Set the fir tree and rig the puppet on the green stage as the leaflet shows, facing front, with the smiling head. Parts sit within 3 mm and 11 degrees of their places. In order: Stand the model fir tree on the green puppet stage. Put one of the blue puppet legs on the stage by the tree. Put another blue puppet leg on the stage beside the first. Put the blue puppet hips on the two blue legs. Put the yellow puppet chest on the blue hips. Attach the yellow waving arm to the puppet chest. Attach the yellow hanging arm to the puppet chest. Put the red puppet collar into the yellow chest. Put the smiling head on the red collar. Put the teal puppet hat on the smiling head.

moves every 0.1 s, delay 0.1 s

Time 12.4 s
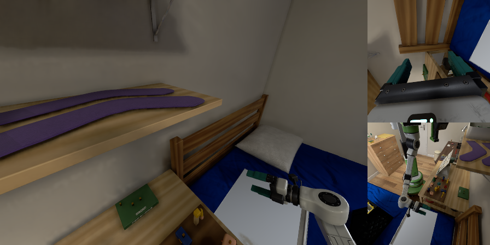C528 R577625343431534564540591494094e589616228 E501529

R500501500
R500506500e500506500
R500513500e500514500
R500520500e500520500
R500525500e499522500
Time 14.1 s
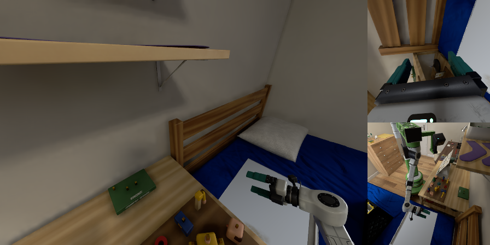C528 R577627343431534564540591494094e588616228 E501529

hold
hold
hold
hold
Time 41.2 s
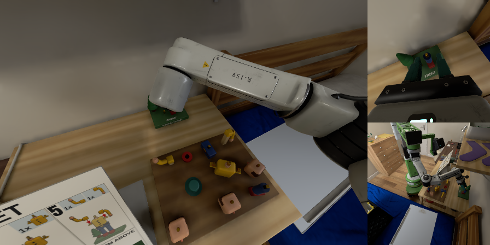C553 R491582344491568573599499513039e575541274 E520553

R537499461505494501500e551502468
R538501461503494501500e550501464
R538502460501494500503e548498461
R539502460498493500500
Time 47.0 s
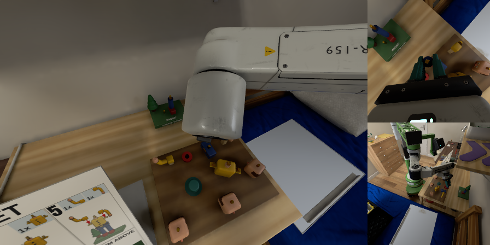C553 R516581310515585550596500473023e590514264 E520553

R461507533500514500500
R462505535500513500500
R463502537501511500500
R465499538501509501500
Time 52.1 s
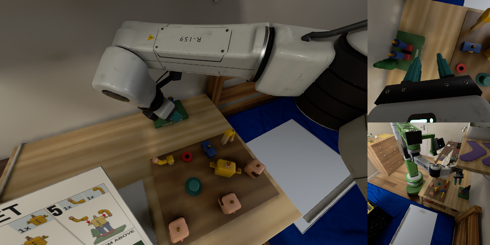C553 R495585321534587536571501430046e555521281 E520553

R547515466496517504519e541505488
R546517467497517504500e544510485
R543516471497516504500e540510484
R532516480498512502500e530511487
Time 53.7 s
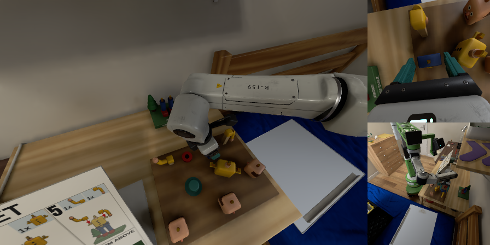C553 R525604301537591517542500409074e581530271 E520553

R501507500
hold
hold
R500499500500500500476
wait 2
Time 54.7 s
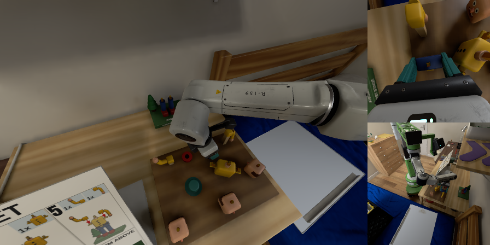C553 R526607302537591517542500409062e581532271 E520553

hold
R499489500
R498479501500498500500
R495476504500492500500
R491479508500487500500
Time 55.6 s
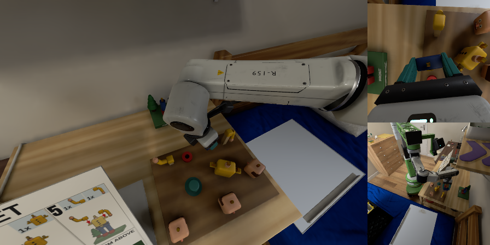C553 R521597305532592524560500420061e580524272 E520553

R485489512501481500500
R485490512501482500500
R485490511500481500500
R485489512500481500500
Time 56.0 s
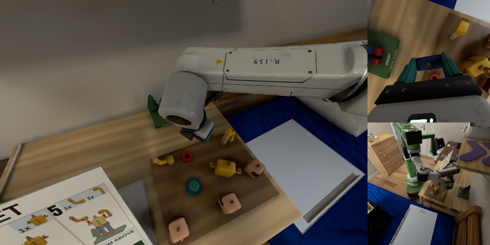C553 R515592310525591532579500439061e579520272 E520553

R485488512500481500500
R485489512500482501500
R485490512500482501500
R485490513500481500500
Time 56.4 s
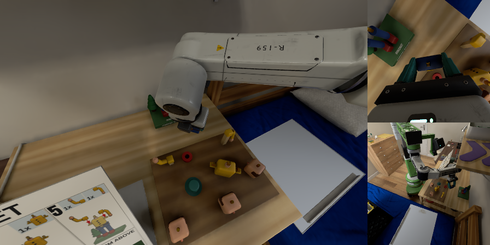C553 R508587316514591538594500466061e578518272 E520553

R483489517501481500500
R480489521501481500500
R478489528500482500500
R475489533500482500500
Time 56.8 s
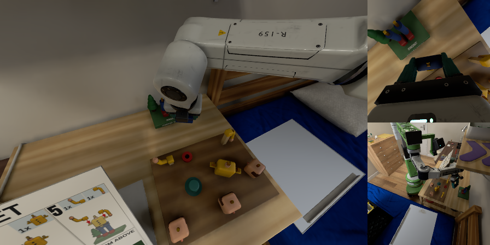C553 R501583324503591541600500493061e577517273 E520553

R474489538500481501500
R472489539501481501500
R473489539501482500500
R476492535501484500500
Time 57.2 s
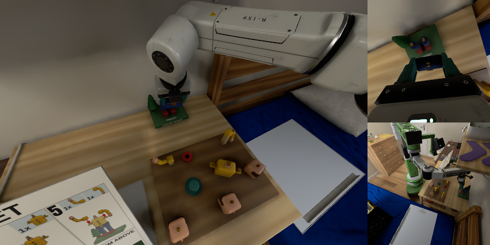C553 R490579339492592539598500520061e568520277 E520553

R483500525500488500500
R491508514501493501500
R496508506
R500504501500500500500
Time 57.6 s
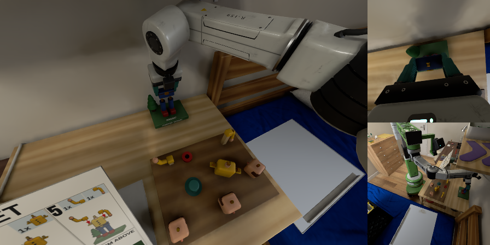C553 R483579350484591538593500538061e559523280 E520553

hold
hold
R500499500
R500500500
R500502500
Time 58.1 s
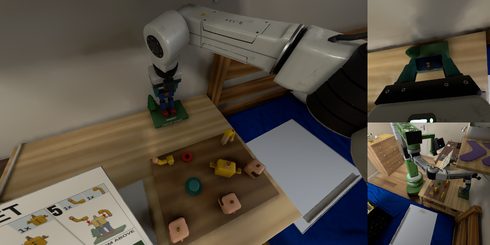C553 R483580350484591537593500538061e559524280 E520553

R500504500
R500505500
R500505499
R500504499
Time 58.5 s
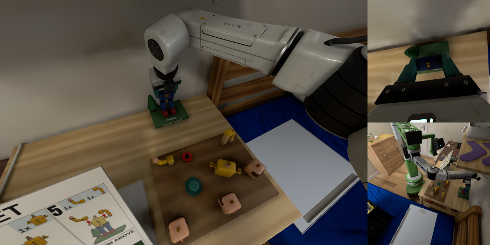C553 R483581350484591537593500538061e559525280 E520553

R500504500
R500505500
R500505500
R500504499
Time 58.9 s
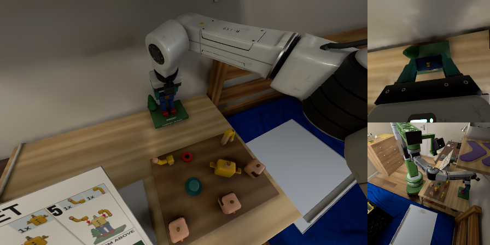C553 R482584350484591537593500538061e559526280 E520553

R500503500
hold
R500500500
hold
hold
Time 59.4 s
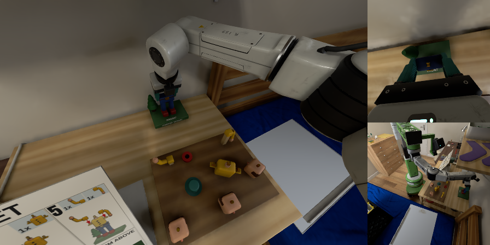C553 R482585350484591537593500538061e558527280 E520553

R500500500500500500517
hold
hold
hold
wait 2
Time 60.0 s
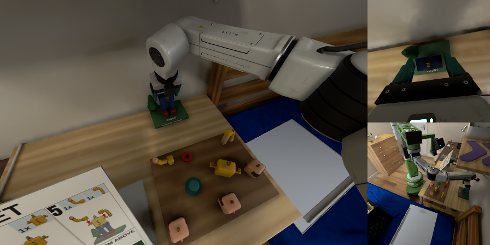C553 R482585350485591537593500538079e558527280 E520553

hold
hold
R501488497
R503478493501500500500
R508477483503499501500
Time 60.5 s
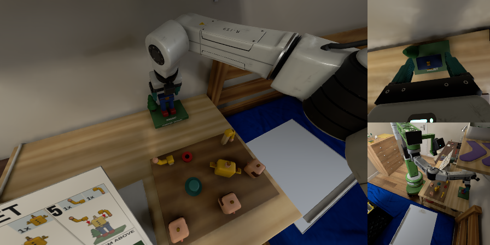C553 R483582350484591538593500538078e559526280 E520553

R513486472504497502500
R519498462506496502500
R522508456507495503500
R523513453507494504500
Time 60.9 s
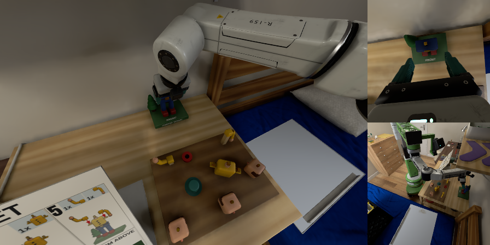C553 R489578337481588544591499542078e572521276 E520553

R524514454508493505495
R523511460508489505500
R522508468508486505489
R519504480508484505500
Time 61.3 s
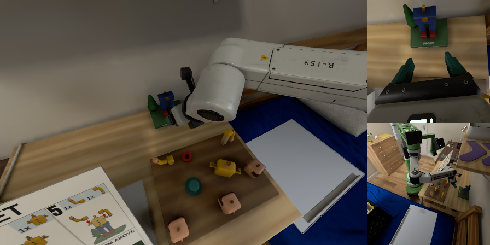C553 R499583319468580551585500553078e592524264 E520553

R516501489507483506485
R515499494505482506500
R515499494505482506494
R514498494505482506500
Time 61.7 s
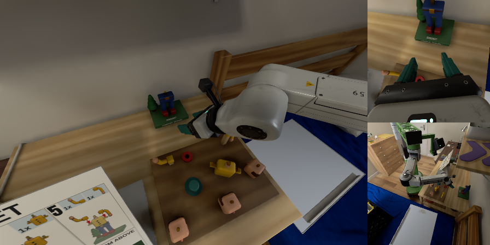C553 R505584314452573549571500570062e607530251 E520553

R514499494505482507494
R514498494505482508500
R515499494505483508494
R515498494504482508500
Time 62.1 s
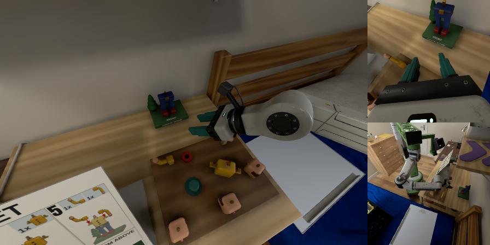C553 R511583312434564539551500586050e615541239 E520553

R515498492504482508496
R516498489503482507500
R517498484502481506500
R520498478501480504500
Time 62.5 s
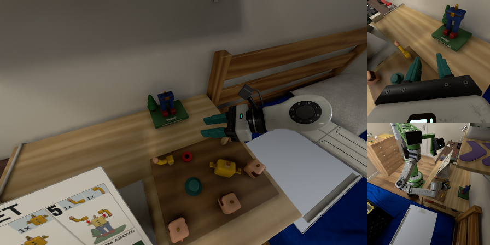C553 R517583308419554524528500596040e615560229 E520553

R523499472500480502500
R525499467500481500500
R526499465500481498500
R526499465500481498500
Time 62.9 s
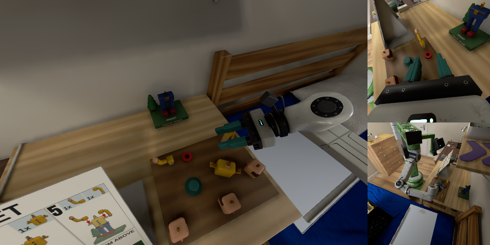C553 R528582295414551498497499600040e616564224 E520553

R523500467500482498500
R515504474500486498500
R507507483500491498500
R503506492
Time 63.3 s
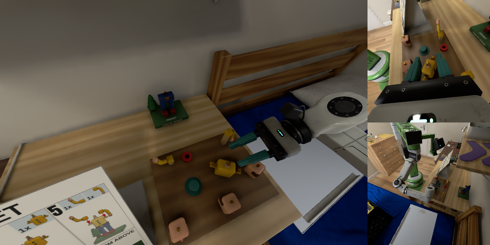C553 R536582283417552479475499597040e618562220 E520553

hold
R500501499
hold
hold
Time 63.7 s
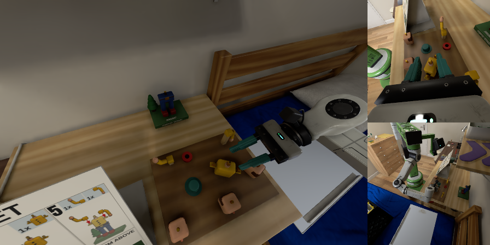C553 R537584282418553478473499596040e618562220 E520553

R497506500499499500500
R494512499
R492516499500499500500
R493515498
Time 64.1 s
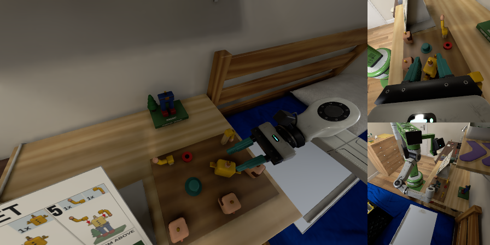C553 R535587282418553476472500596040e617564221 E520553

R494513498
R495510498
R497506499
hold
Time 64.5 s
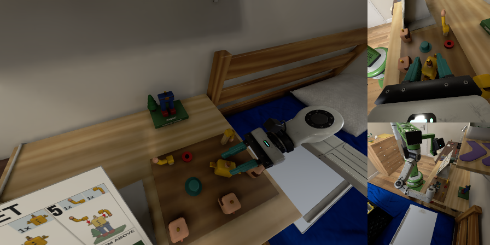C553 R533592281419553476472500596040e616567220 E520553

hold
R500500500500500500473
hold
R500499500
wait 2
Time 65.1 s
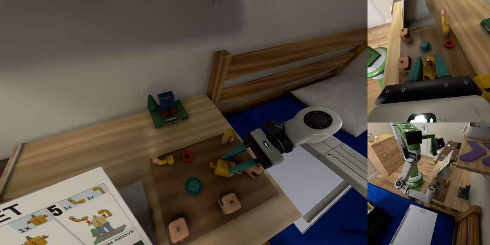C553 R532592281419553476472500596028e616567220 E520553

R500500500
hold
hold
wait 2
R500489501
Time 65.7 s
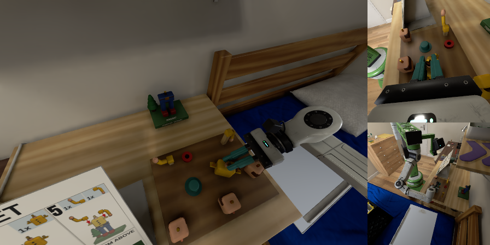C553 R533592281418553476472500596016e616567221 E520553

R498477502500502500500
R493469508500508500500
R488468515500514500500
R485469519500518500500
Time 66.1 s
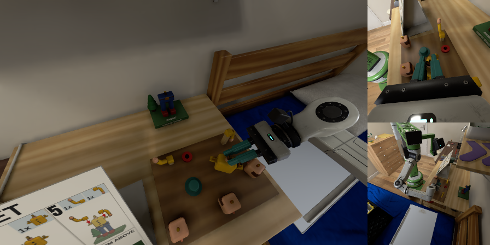C553 R531583284417553482479500598016e617564221 E520553

R483471520500520500500
R483473521500520500500
R484473522500520501500
R485473522500520501500
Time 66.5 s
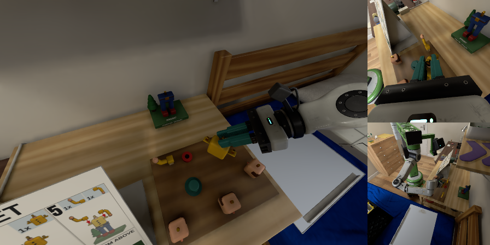C553 R524571293416554506507500600016e619559222 E520553

R485473521500521500500e506470507
R485475521501521500500e505464509
R485478521501520500500e504459511
R486484521500520500500
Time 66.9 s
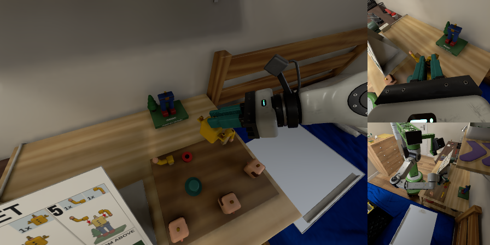C553 R517561302421553530536500593016e621547225 E520553

R486489521500520500500
R487493520500520500500
R488497518500518500500e489446518
R488500517500518500500e486468521
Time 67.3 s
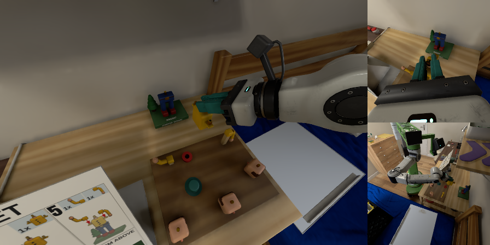C553 R512557310433554551561500580016e620525232 E520553

R488500518500519500500e483485525
R488498520501520500500e480498529
R488498521501520500500
R488499521500521500500
